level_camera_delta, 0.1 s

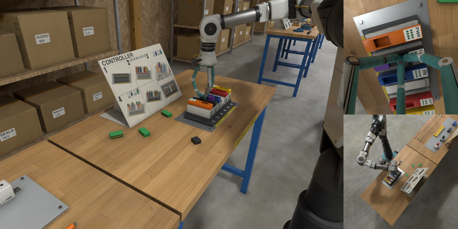R 151 435 984, 0 100 0, -20 1 98, 10, tips 0 -10 198, 9 6 198, -11 7 198. Base. Camera 1398, 1 48 88, 100 -2 0

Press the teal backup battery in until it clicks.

R500501501500500500508t500495500i505503500m496502500 B500500500
